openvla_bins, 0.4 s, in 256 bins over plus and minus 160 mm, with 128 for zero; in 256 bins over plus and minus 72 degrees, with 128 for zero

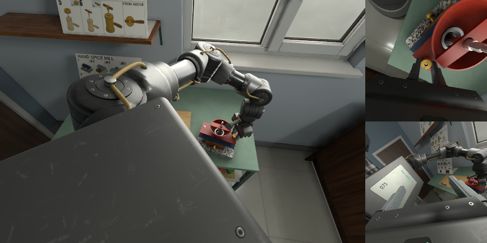R 321 136 181, -79 -45 42, 59 -37 72, 110. L 265 71 812, -4 58 81, -20 -80 56, 26. Head 60 54. Camera 829, 0 -59 -81

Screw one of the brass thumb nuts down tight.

128 128 128 128 128 128 255 128 128 128 128 132 133 33 128 128
